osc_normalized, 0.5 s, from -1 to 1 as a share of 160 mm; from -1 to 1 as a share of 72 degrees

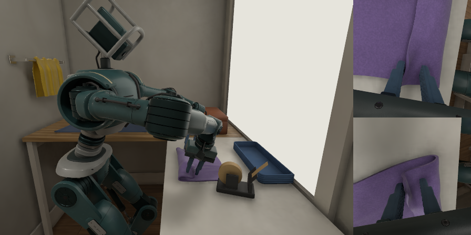R 378 -118 31, -27 21 -94, -96 -1 28, 26. L 378 109 29, -24 -43 -87, -96 -1 26, 26. Base. Camera 315 -799 415, 0 97 -24, 100 0 0

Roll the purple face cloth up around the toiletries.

[0.029, -0.035, 0.150, 0.177, -0.071, -0.027, 0.16, -0.066, 0.074, 0.188, -0.192, -0.130, 0.027, -0.29, 0.000, 0.000, 0.000]
